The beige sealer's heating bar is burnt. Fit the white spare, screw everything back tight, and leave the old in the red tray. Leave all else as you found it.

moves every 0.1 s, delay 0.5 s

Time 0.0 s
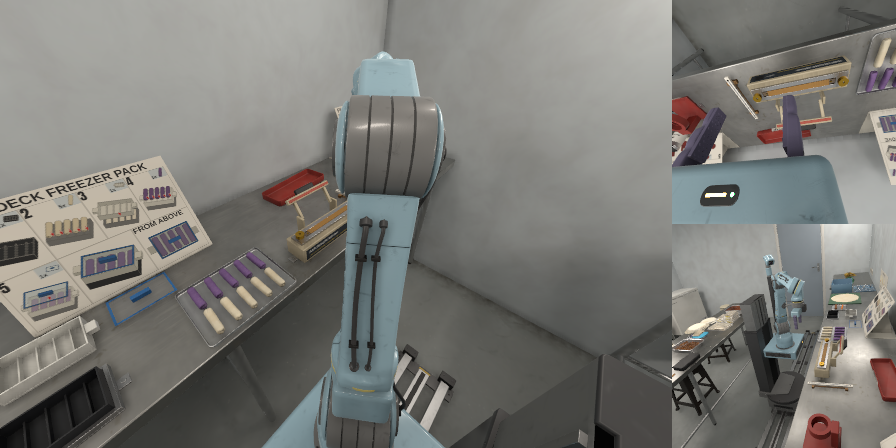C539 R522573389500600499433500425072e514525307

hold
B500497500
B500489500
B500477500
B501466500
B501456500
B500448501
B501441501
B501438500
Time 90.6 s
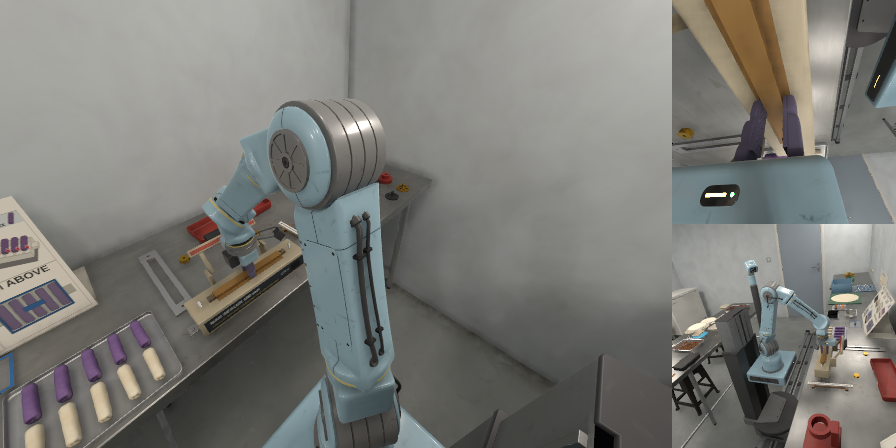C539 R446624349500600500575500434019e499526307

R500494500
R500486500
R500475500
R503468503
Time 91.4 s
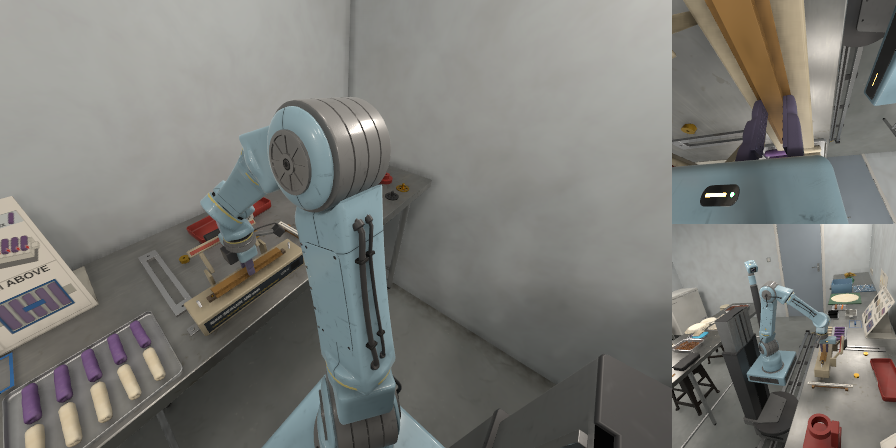C539 R447617349500600500575500434018e500525303

R532499543500504499500
R532501543500507500500e510507525
R531504542501512500500e511508526
R531507541501518500500
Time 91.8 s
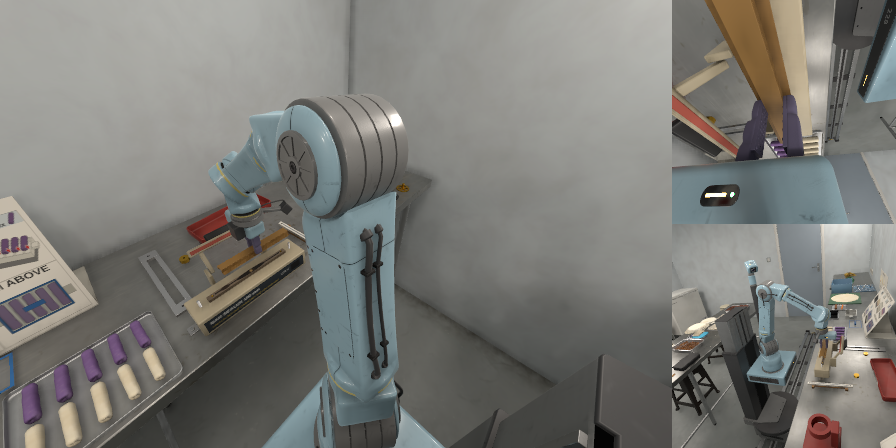C539 R455608360500600500575500434018e503524302

R531511541500524500500
R531514541500529500500
R530516541501533500500
R530518541501536500500
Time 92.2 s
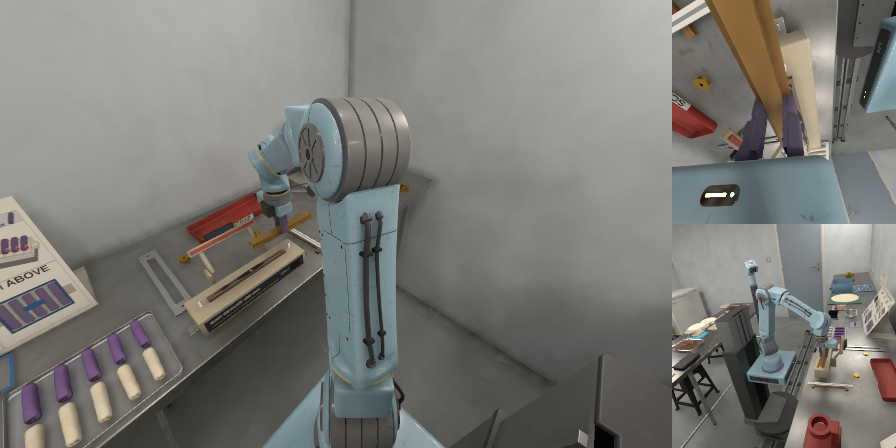C539 R468608379500600500567500426018e507527313

R529522539500536500500
R525527534500533500500
R517535524501524500500
R509539513501513499500
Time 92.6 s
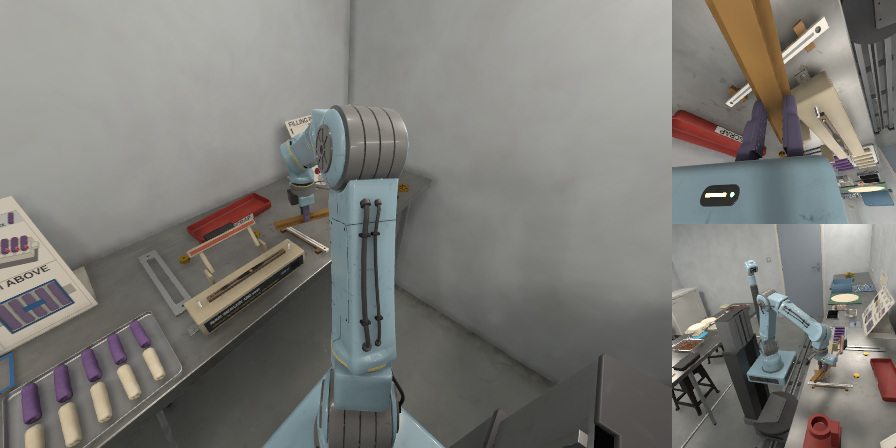C539 R483615399500600500524500403018e509532326

R503534505
R500524501500501500500
R500513499
R500508499
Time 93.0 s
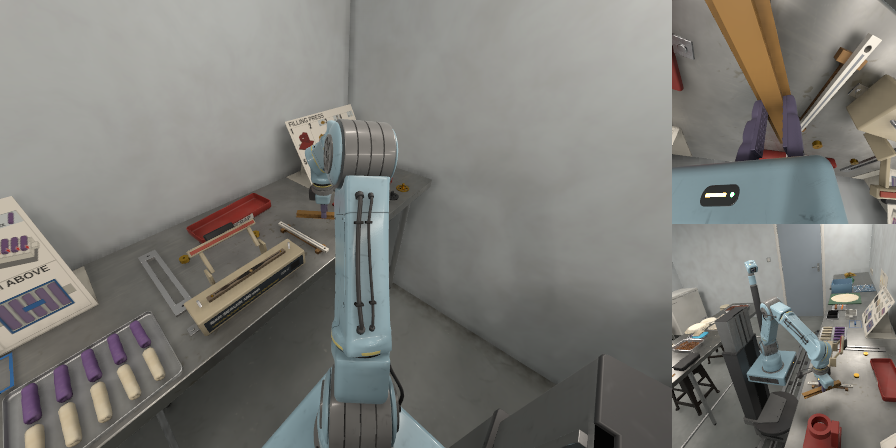C539 R492626411500600500485500401018e510540339

R500504500
hold
hold
hold
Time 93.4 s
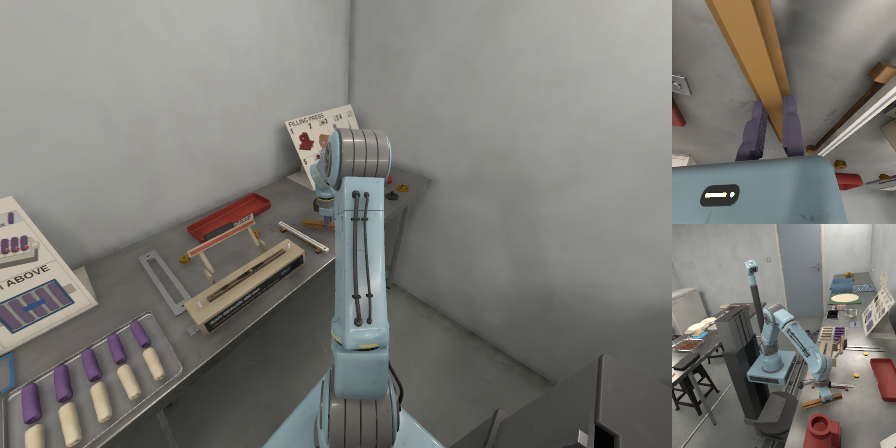C539 R493638412500600500480500402018e510544344

R499499500500500500513
hold
R500500500
hold
hold
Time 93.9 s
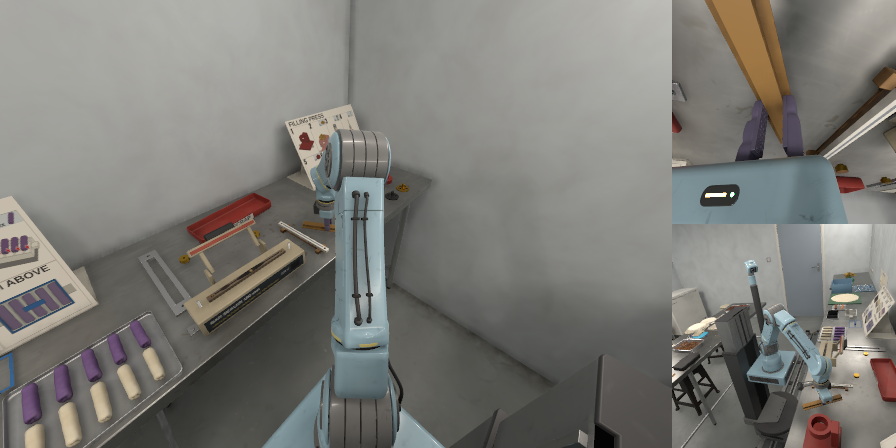C539 R493639412500600500480500402018e510544344

hold
hold
hold
R500495498
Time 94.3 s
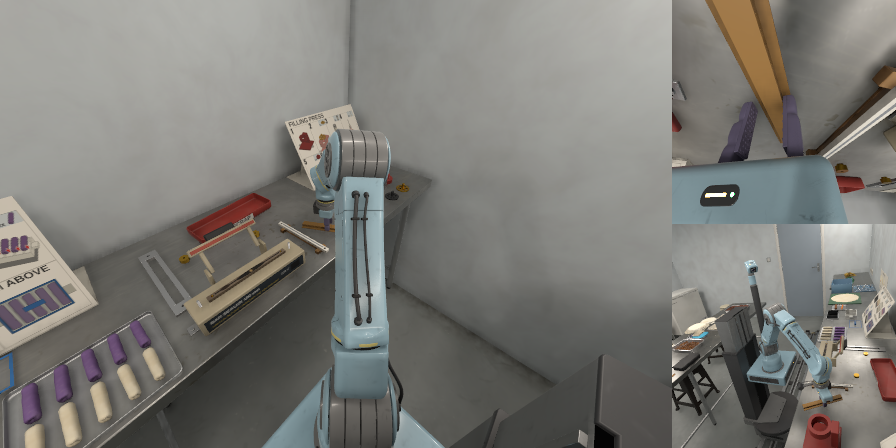C539 R493638412500600500480500402032e510544344

R499489496500499500500
R496479493500496500500
R492472489500491500508
R484472477500481500500
R477477466500472500500
R473480461500468500500
R474481461500468500500
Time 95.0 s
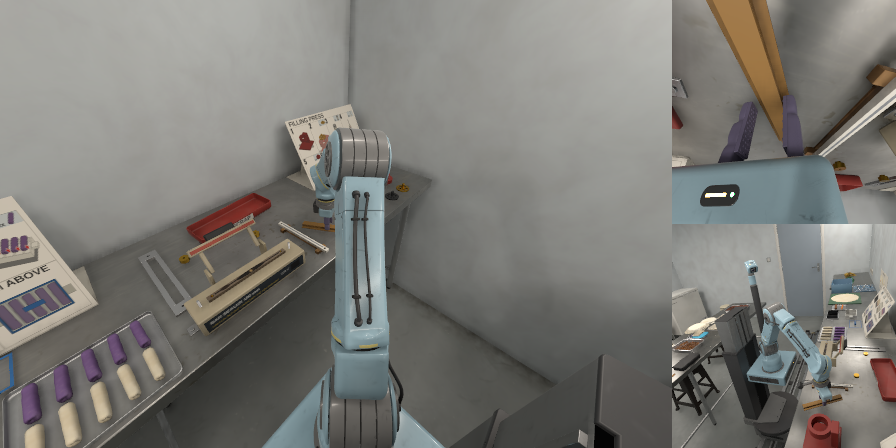C539 R492634411500600500483500402032e510542341

R474481462499467500500
R473481461499467500500
R473481461499467500500
R473481461500468500500
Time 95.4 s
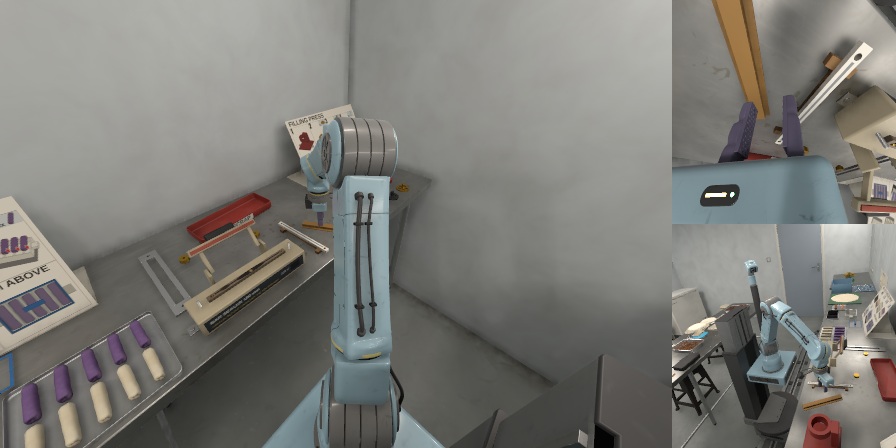C539 R485624400500600500513500401032e509534329

R475482463500469500500
R477484467500472500500
R483488477499480500500
R490493486499488500500
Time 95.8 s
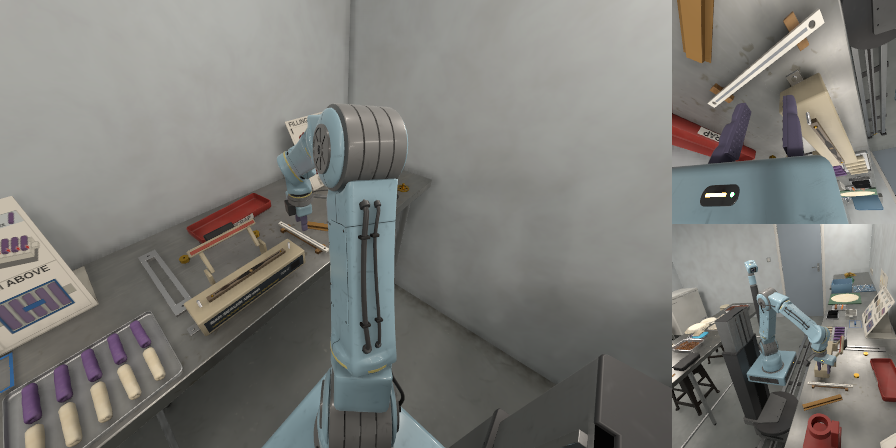C539 R474615383500600500558500419040e507528316

R496497494
hold
R499500500500500500500
hold
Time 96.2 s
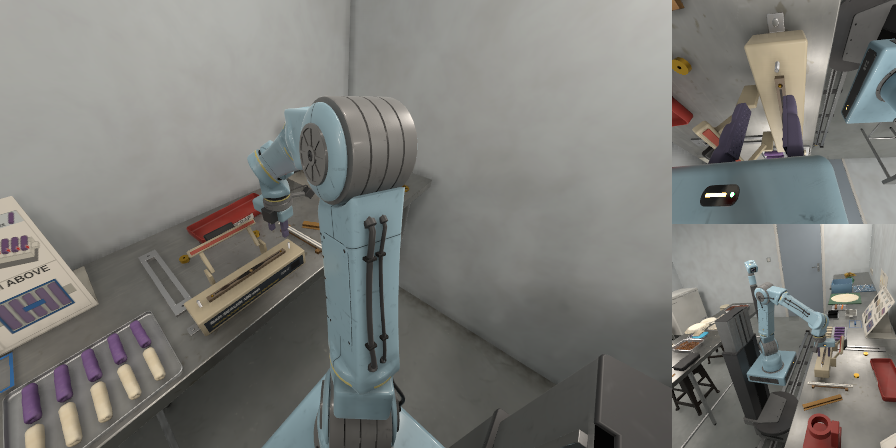C539 R463608368500600501588500452040e506524305

hold
hold
hold
hold
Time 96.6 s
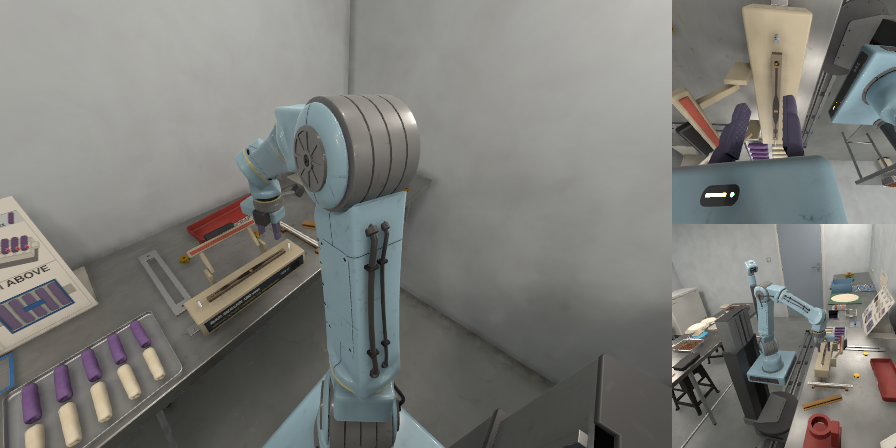C539 R462607366500600500591500458040e506524303

R497503496500502500488
R492507490500505500500
R483512481500510500500
R476517473500513500500
R472522468500515500500
R473525469500515500500
R482526480500511500500
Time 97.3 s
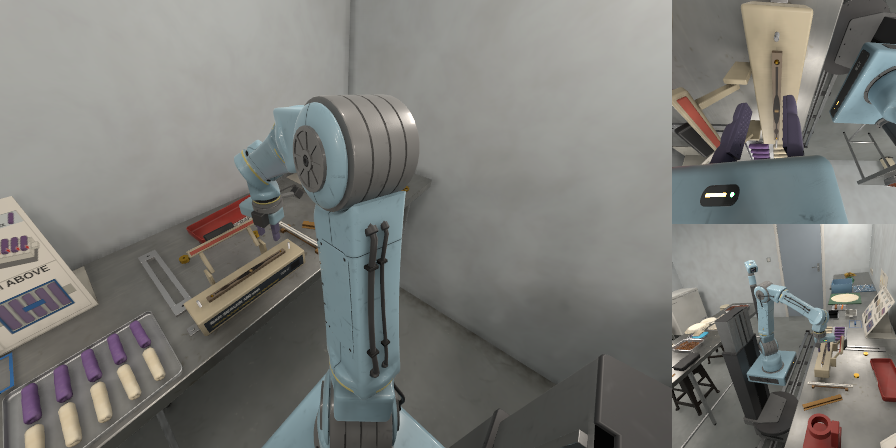C539 R460608364500600500589500455029e505524303

R491526491
R496518500
R497509502500500501500
R498503502
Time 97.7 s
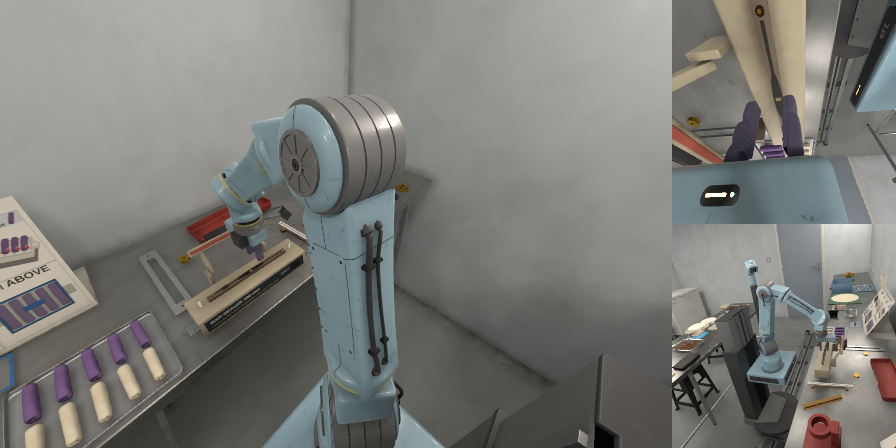C539 R449617351501600500578500437028e501524303

hold
hold
R500500500500500500472
hold
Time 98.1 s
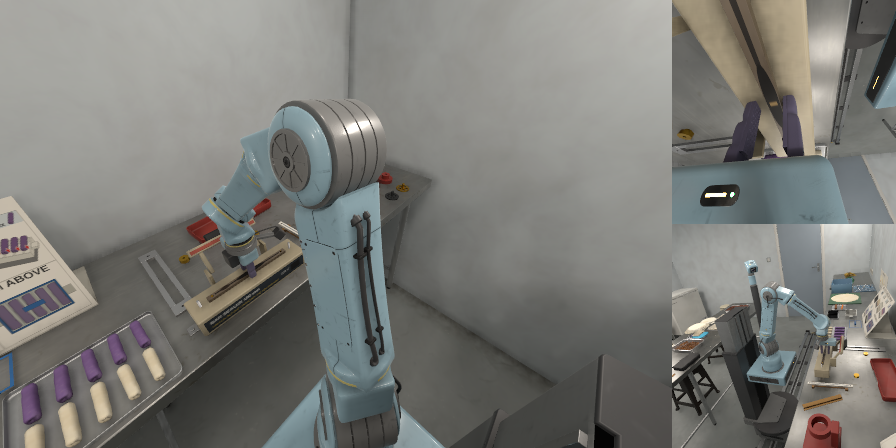C539 R446625349500600500575500434028e499526308

hold
hold
hold
hold
hold
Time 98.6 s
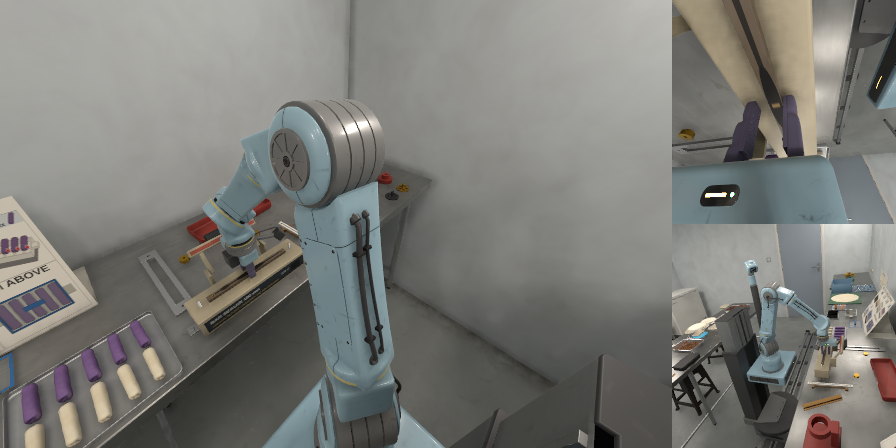C539 R446625349500600500575500434021e499526308

hold
R500494500
R500486500
R500474500
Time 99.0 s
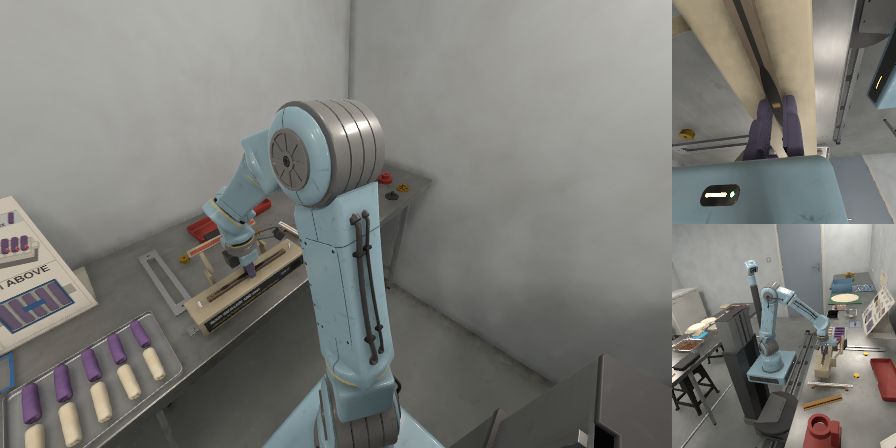C539 R446625349500600500575500434013e499526308

R500464500
R499455501
R497452505
R491457517
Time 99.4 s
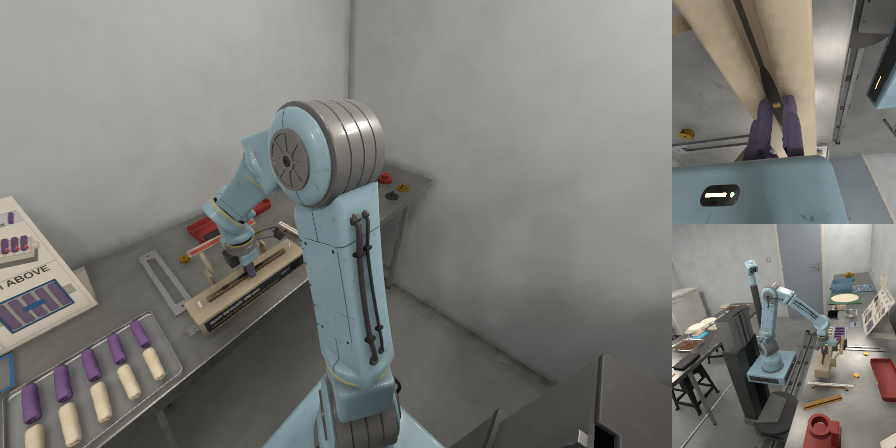C539 R446622349500600500575500434013e499525307

R484465529500499500500
R479480539499497499500e492512542
R477493544
R475503548500498500500
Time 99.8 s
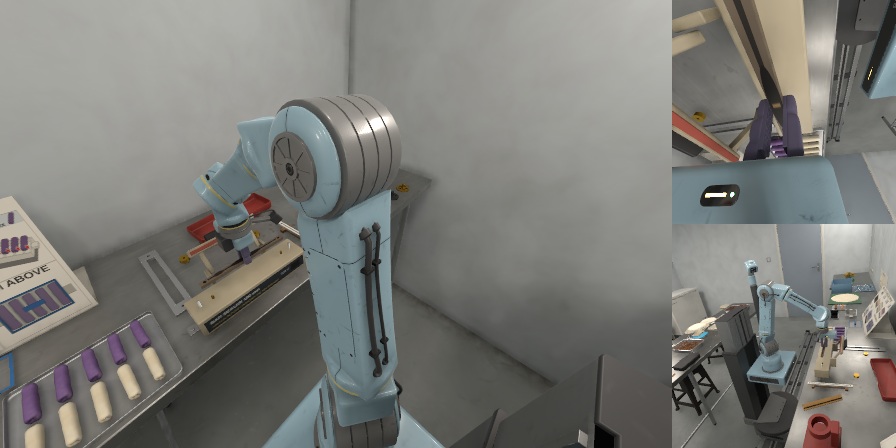C539 R445604350500600500575500434013e502523298

R474507548501497500500
R474510547501497500500
R475514545500498500500
R475517545500498501500
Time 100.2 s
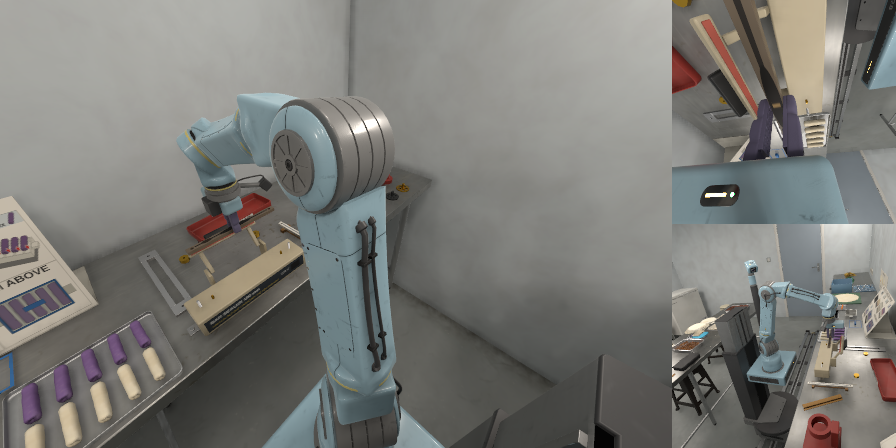C539 R439594363501600500577499436013e498528313

R476519544501497501500
R476522544501497500500
R476524542500498500500
R479525538500498500500
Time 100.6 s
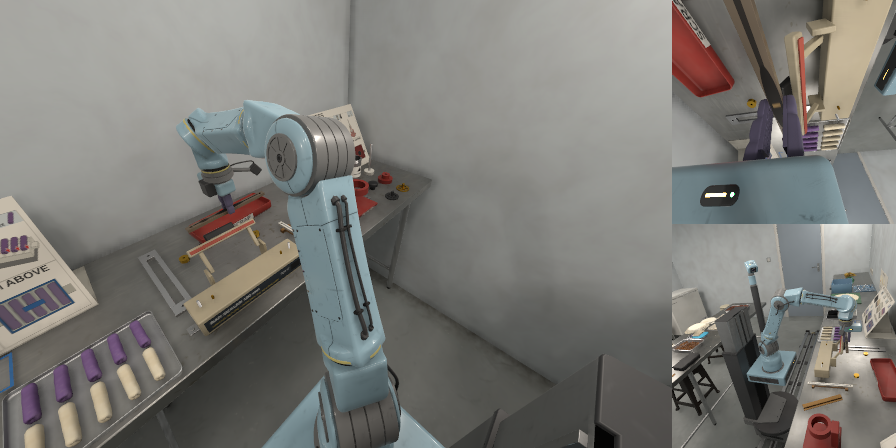C539 R428597383501600500579499438013e488539333

R481525536501498500500
R483529530501498500500
R487534522
R492532514500499500500
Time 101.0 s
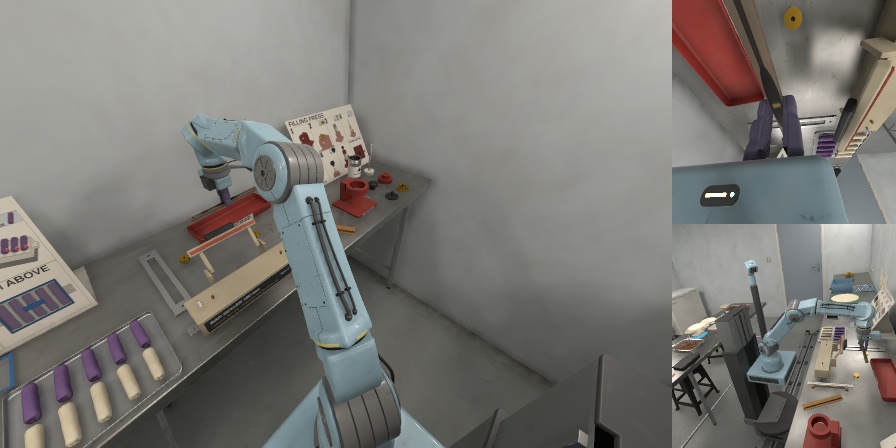C539 R416607404500600499581499441013e475556347

R497524507
R499513501
hold
R500501500
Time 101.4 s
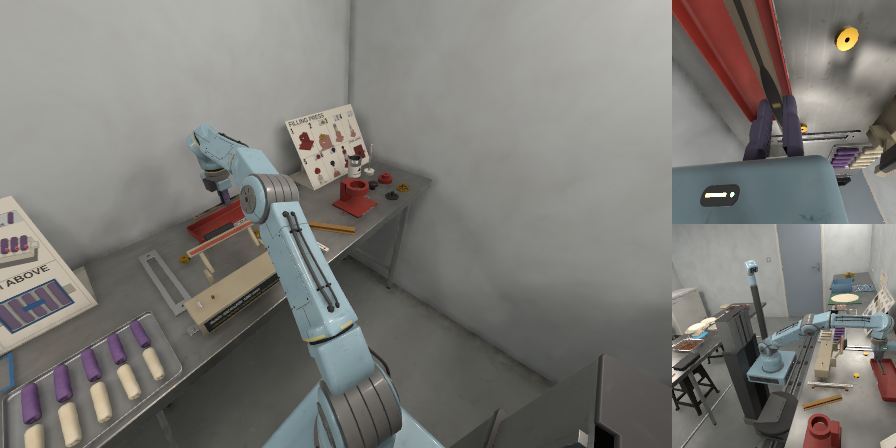C539 R409619417500600500582500443013e463575355

hold
R500500500
hold
hold
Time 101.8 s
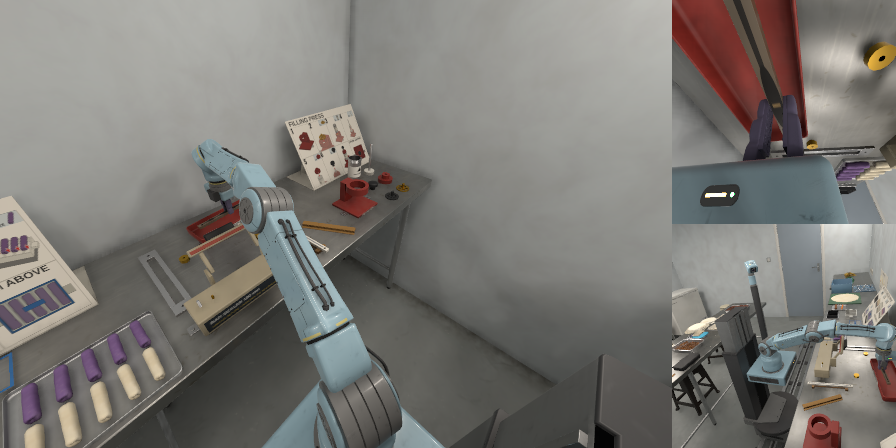C539 R408626418500600500582499443013e462578357

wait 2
R499504501500502500500
R497509503500503500500
R497518503500503500500
R498524502500503500500
R499520501
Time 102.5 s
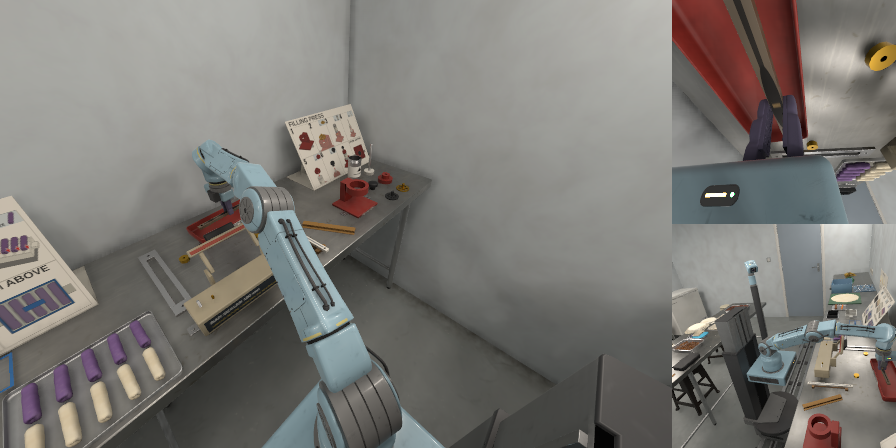C539 R408626418500600500582500443013e462578357

R499514501
R500508500
R501506500
R500503500
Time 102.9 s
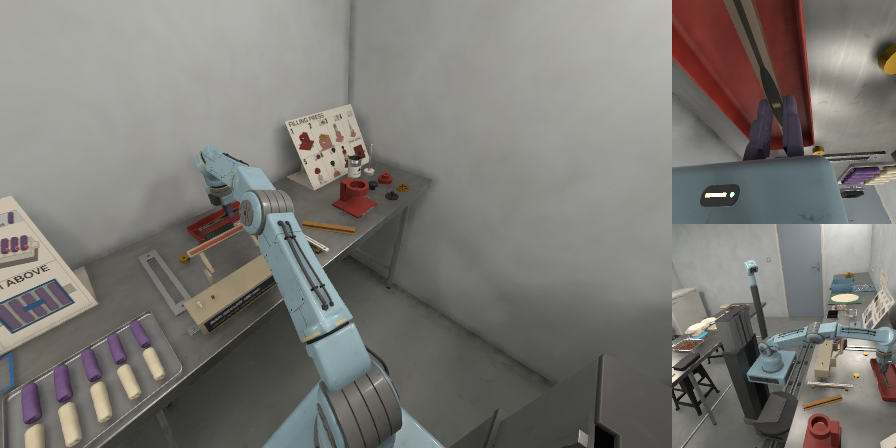C539 R407634419500600500579499439013e462582358

hold
R500500500
hold
R500500500500500500515
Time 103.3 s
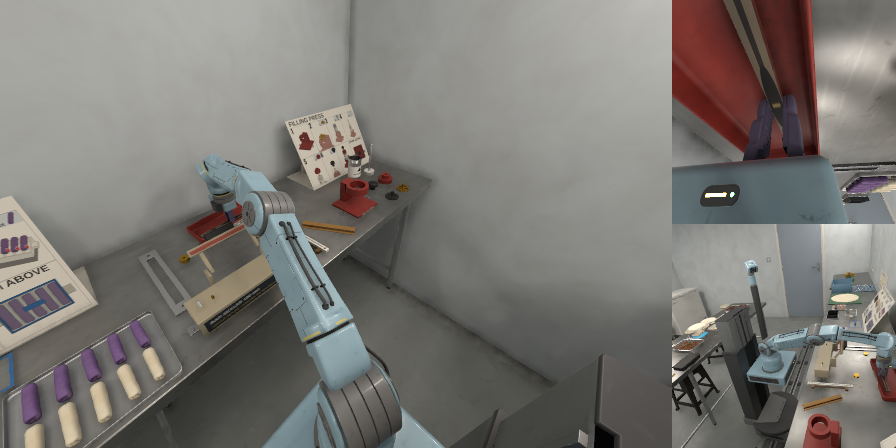C539 R407638419500600500579500439013e462582359

hold
hold
hold
hold
hold
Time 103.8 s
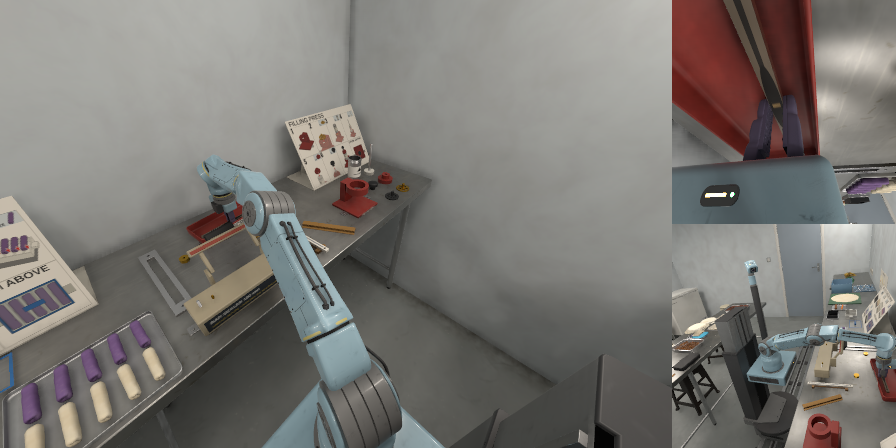C539 R407638419500600500579500439013e462582359

R502494499
R503487498
R505472497500501500500
R507464496500503500512
R517473492500508500500e520473495
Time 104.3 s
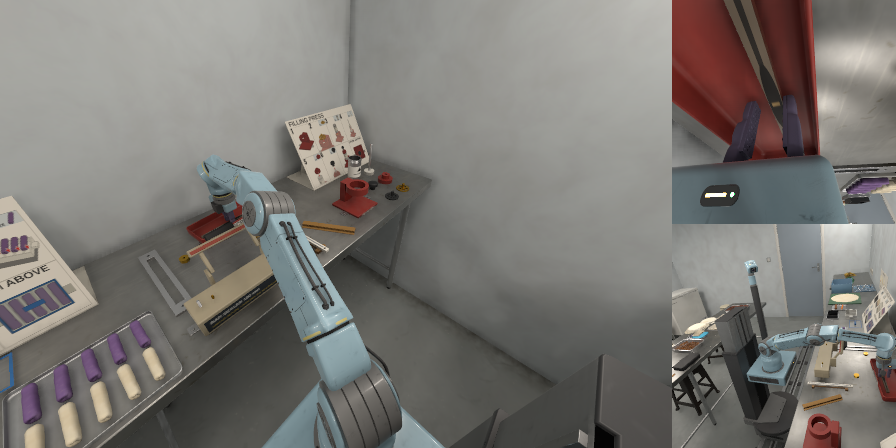C539 R407638419500600500579500439028e462583359

R526488489500512500500
R532494487500514500500
R536495482500517500500
R545496479500521500500
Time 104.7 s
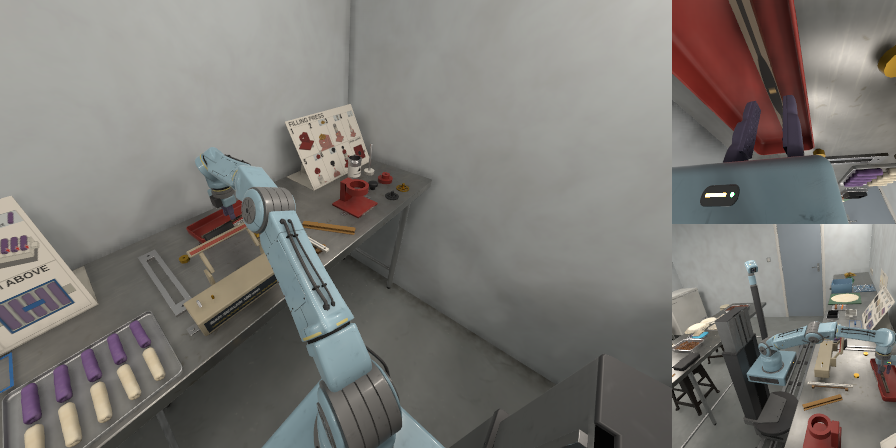C539 R410626418500600500577500436031e464577357

R551495477500523500500
R551495477500523500500
R551495477500523500500
R551495476499524500500
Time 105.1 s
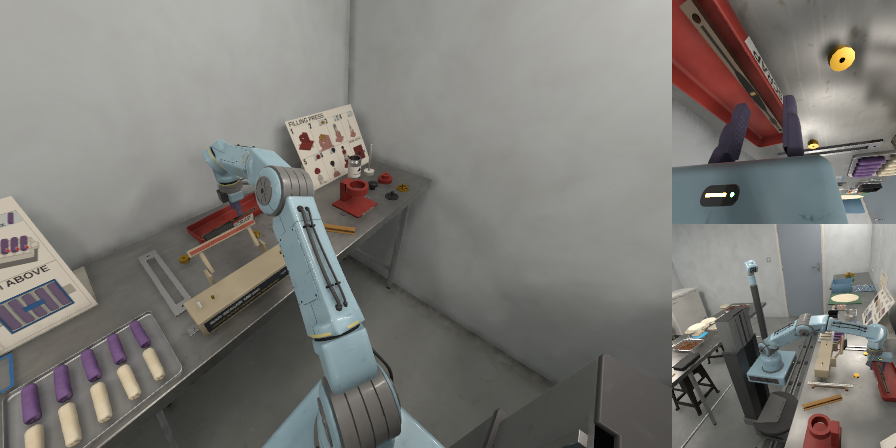C539 R423624412500600500563500422040e479561353

R551495476499524500500
R550495477500523500500
R551495477500523500500
R549494477500523500500
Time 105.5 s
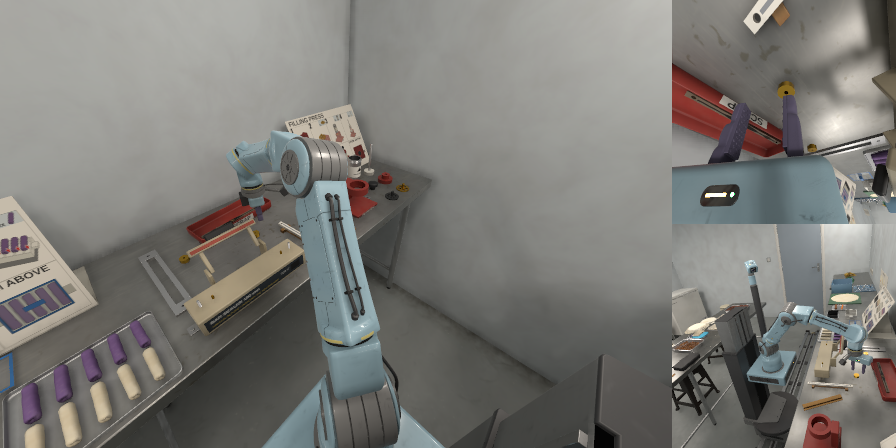C539 R447621401500600500529500404040e494545343

R548495478499523500500
R547495478499521500500
R537497483500516500500
R524497489500511500500
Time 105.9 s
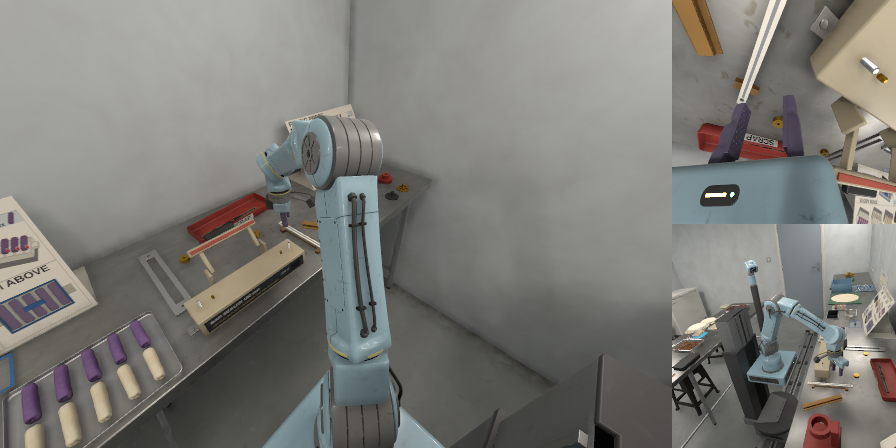C539 R469619391500600500494500400040e505534328

R512499494499506499500
hold
R500500500500500500500
hold
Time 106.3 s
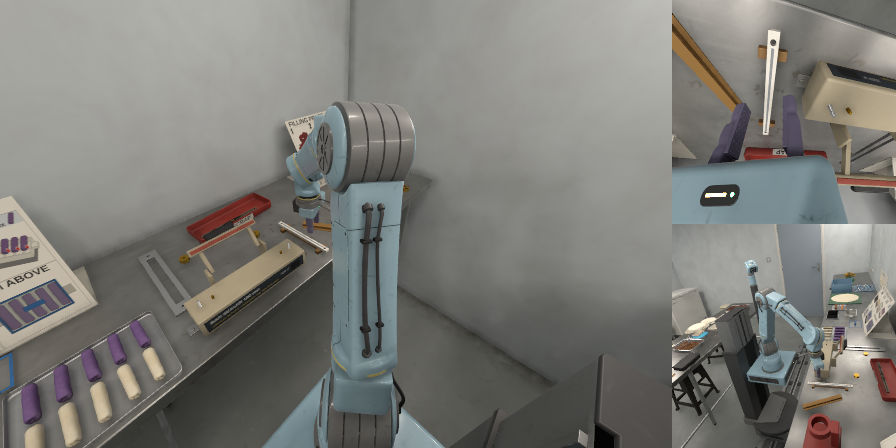C539 R486617384500600500468500405040e510528315

hold
hold
hold
hold
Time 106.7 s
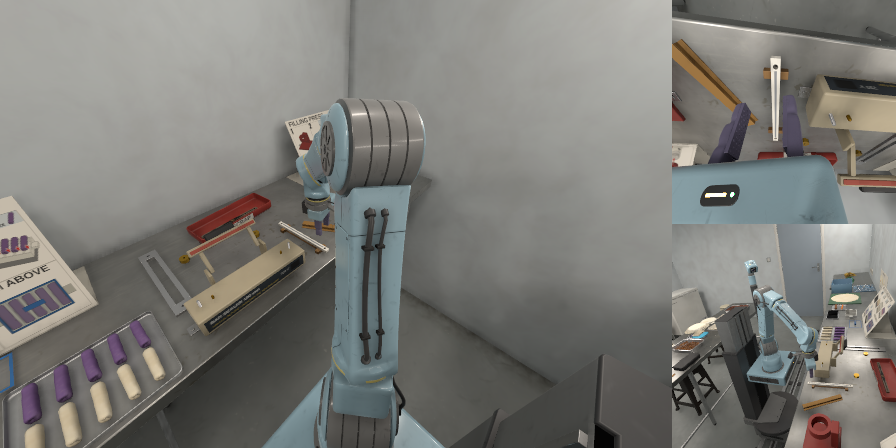C539 R489617382500600500463500407040e511527313

R495503504500502500488
R489507509500505500500e500505514
R479513517500509500500e497510525
R471517524500512500500
R465522528500515500500
R467525526501515500500
R478526518501510500500
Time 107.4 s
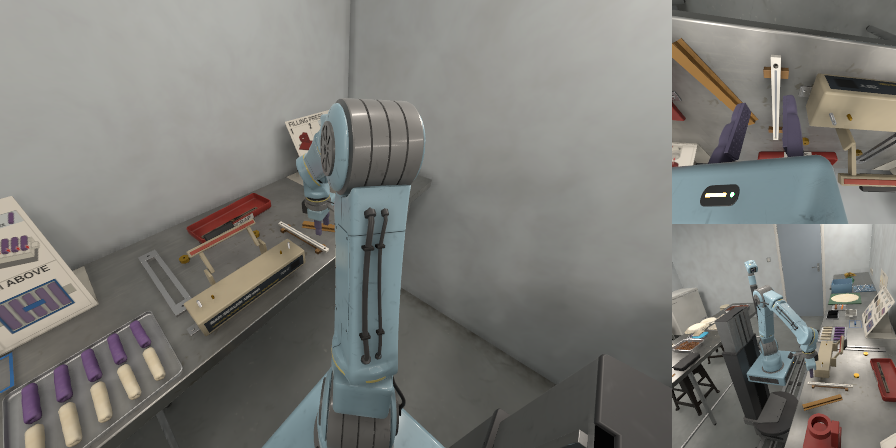C539 R487618384500600500461500408033e511528316

R490526509500504500500
R499518505
R502510503
hold
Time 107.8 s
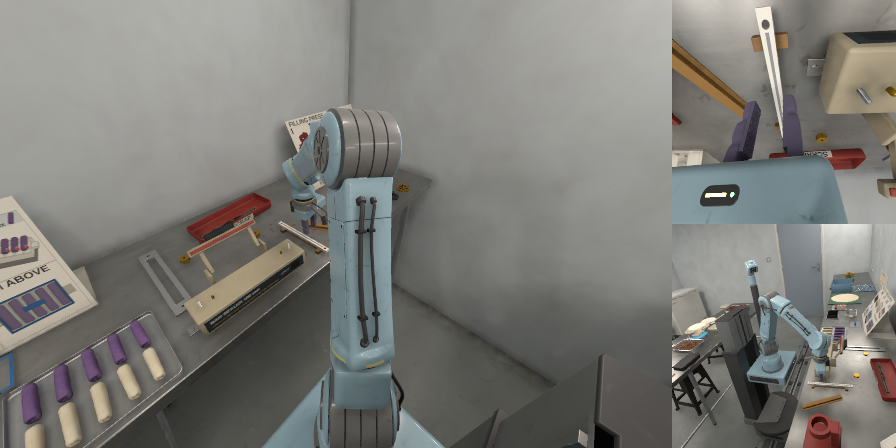C539 R473628395500600500442500419028e505535331

hold
R500500500
R500500500500500500472
hold
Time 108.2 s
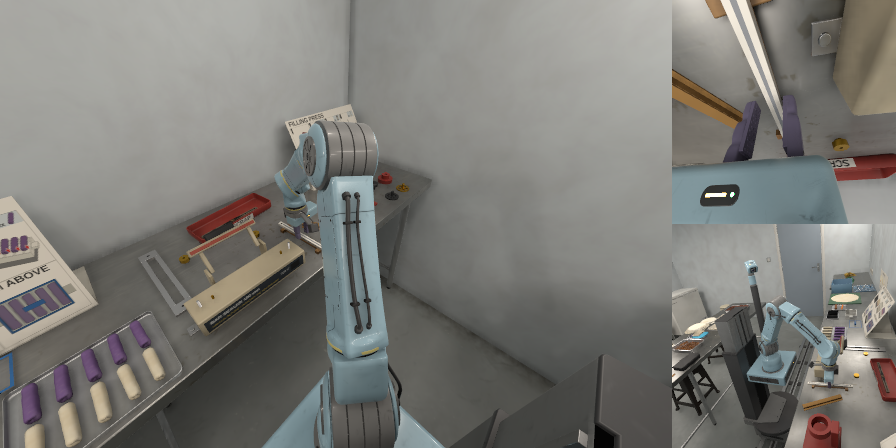C539 R471635398500600500439500421028e502539337

hold
hold
hold
hold
hold
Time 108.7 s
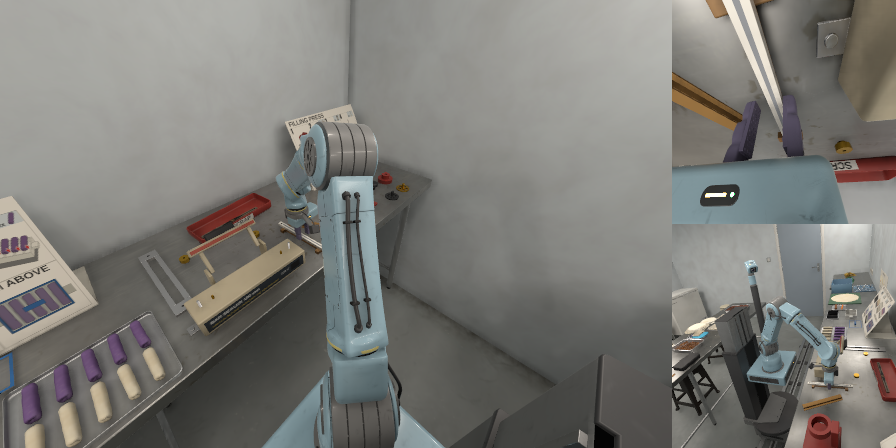C539 R471636398500600500439500421026e502539337

hold
hold
hold
R500494500
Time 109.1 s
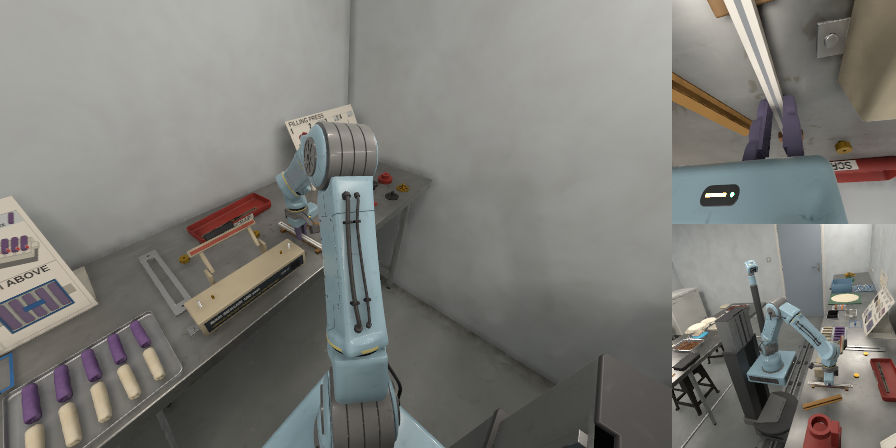C539 R471636398500600500439500421013e502539337

R500485500
R500472500
R500462499
R501455496500498500500
R504453490500494500500
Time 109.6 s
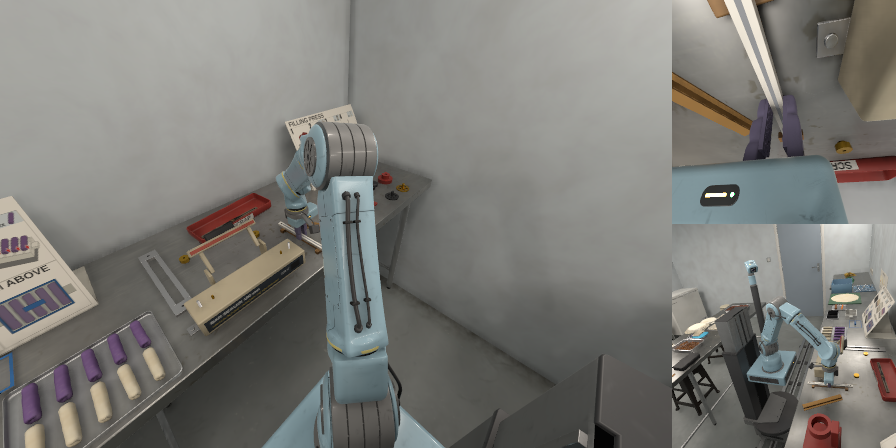C539 R471634398500600500439500421013e503539336

R509459478500488500500
R512468466500481500500
R509481457500474500500
R503492453499469500500
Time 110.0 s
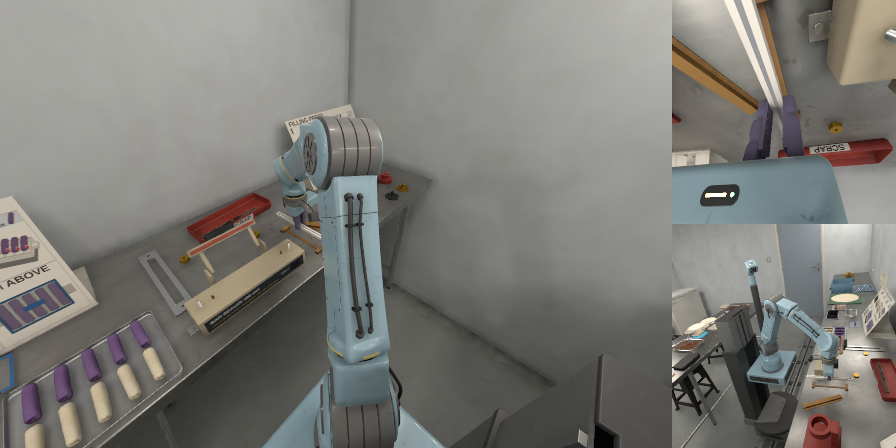C539 R471620397500600500440500420013e504535330

R490502455499465499500
R478508459500462499500
R469513463500462500500
R465515467500464500500
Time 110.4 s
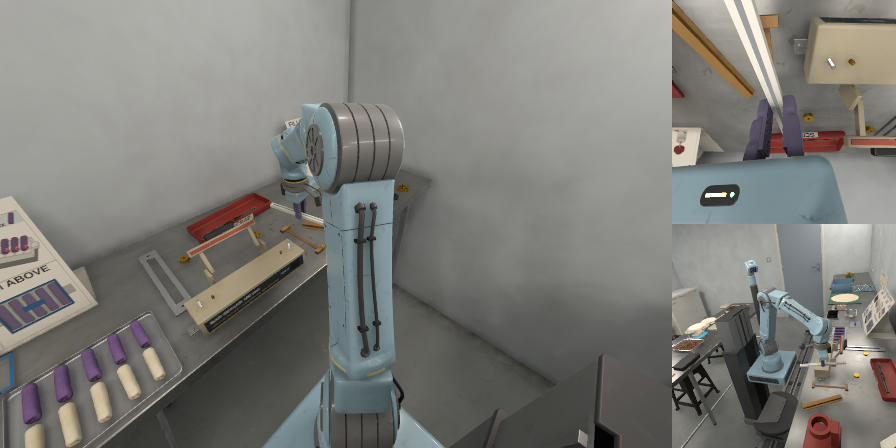C539 R475606384500600501464501407013e507527313

R462517470500465500500
R461517471500466500500
R465517474499469500500
R469517477499473500500e494504514
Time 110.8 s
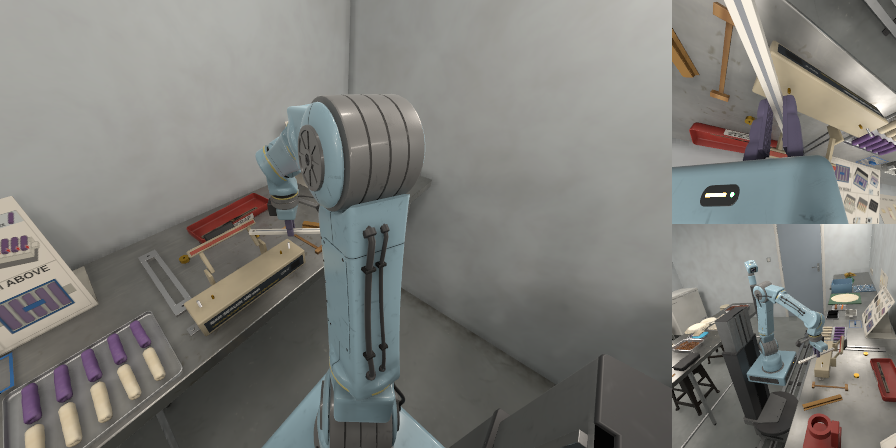C539 R467608366500600500518500402013e506524301

R480515486500483501500
R493513495500494501500
R498508499
R500503501500500500500
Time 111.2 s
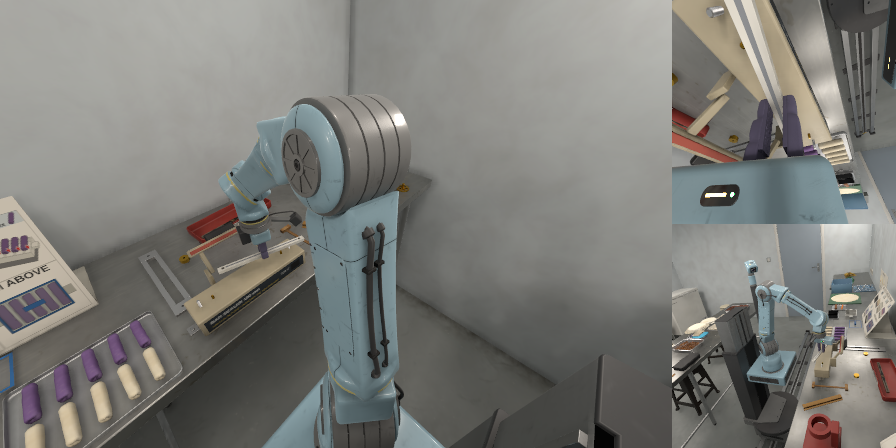C539 R450617352501600500568500426013e502524303

hold
hold
R500499500
hold
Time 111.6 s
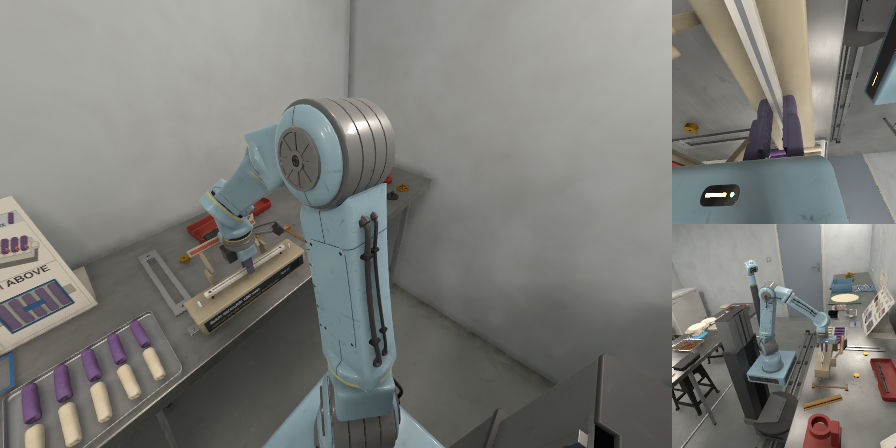C539 R446621349500600500575500434013e501526307

R500501500
R500503500
R500504500
R500504500
R500504500
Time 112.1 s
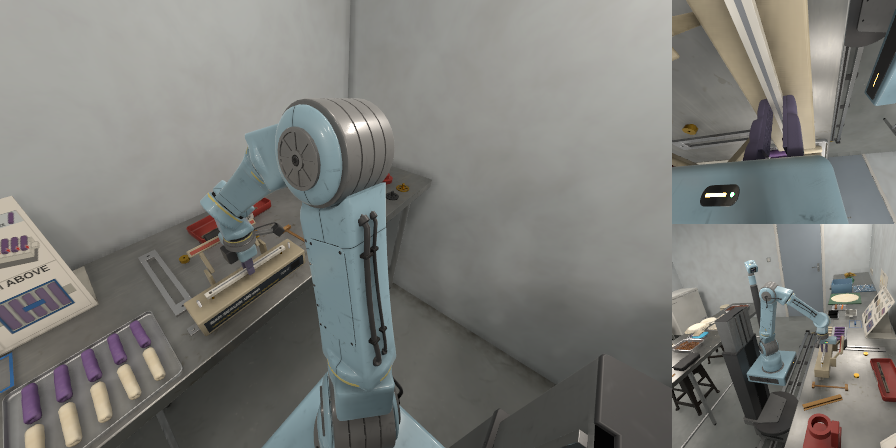C539 R446621349500600500575500434013e501526307

R500505500
R500505500
R500504499
R500503499
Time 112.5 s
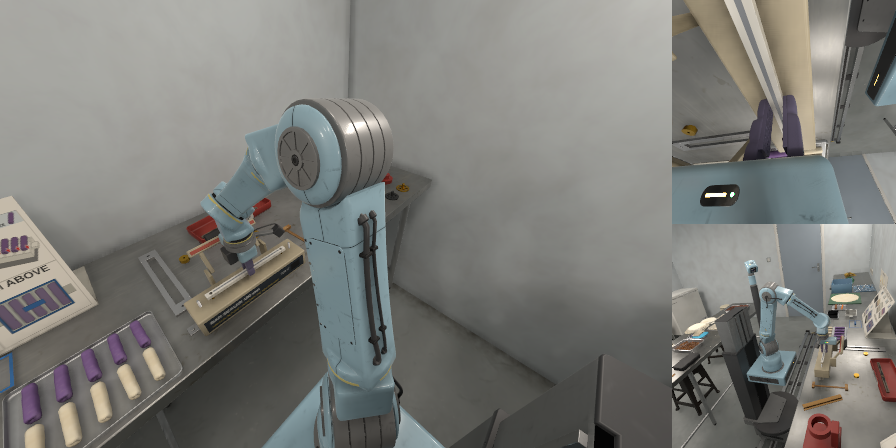C539 R446623349500600500575500434013e501526308

hold
hold
R501501500500500499515
hold
